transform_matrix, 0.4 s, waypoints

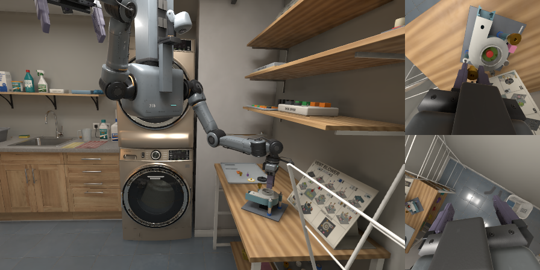R 508 -500 1645, 43 0 -90, 0 -100 0, 94. L 568 338 1059, 0 0 -100, -26 97 0, 25. Base. Camera 1054 -633 1515, -71 68 -19, 69 72 3
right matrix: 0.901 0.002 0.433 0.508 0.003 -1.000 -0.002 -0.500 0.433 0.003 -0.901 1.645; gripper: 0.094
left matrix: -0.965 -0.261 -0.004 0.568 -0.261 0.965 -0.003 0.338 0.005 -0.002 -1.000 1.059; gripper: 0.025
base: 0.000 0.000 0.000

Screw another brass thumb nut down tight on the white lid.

right matrix: 0.902 0.002 0.432 0.508 0.003 -1.000 -0.001 -0.500 0.432 0.002 -0.902 1.645
left matrix: -0.939 -0.344 0.005 0.586 -0.344 0.939 -0.001 0.321 -0.004 -0.003 -1.000 1.021; gripper: 0.000
